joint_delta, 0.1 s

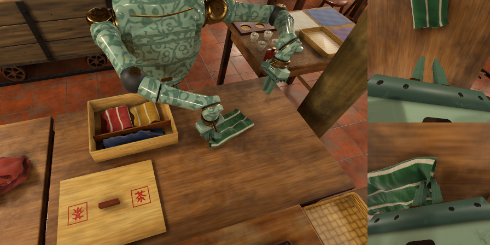R joints 91 -9 -102 58 114 -85 80, 513 103 14, 0 9 -100, 22 -97 -9, 13. L joints 44 83 -29 118 121 -102 -27, 425 395 142, 14 -15 -98, -99 -1 -14, 20. Torso joints 268. Base. Camera 983 -174 813, -57 19 -80, 28 96 3

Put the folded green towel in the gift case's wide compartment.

R494498505495497510492496 L500499500499500499500500 B500500500
